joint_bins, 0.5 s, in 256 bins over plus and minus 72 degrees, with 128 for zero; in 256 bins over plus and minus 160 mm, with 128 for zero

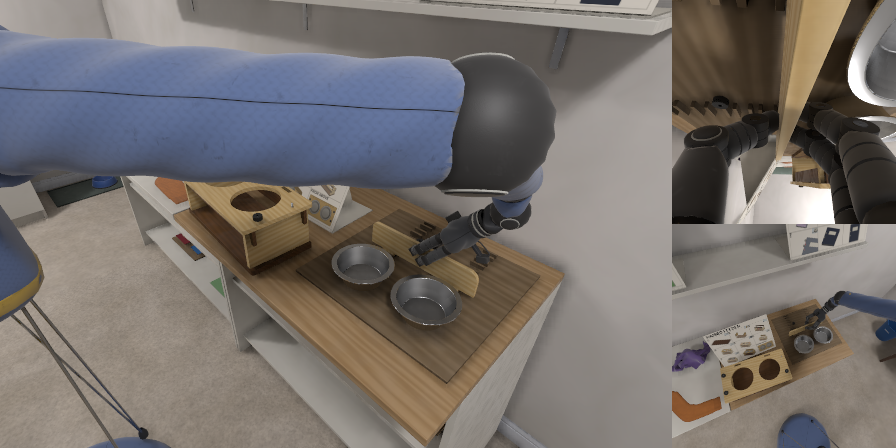R joints 91 59 -123 70 -38 48 -56, 819 -529 79, 8 66 -74, -99 16 3, 4, tips 0 -14 175, 15 12 178, -15 12 177. Torso joints 785. Base. Camera 55 -794 685, 68 48 -56, 57 -82 0

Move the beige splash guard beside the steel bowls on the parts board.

127 128 129 127 129 128 129 0 128 128 128 128 128 128 128 128 128 128 128 128 128
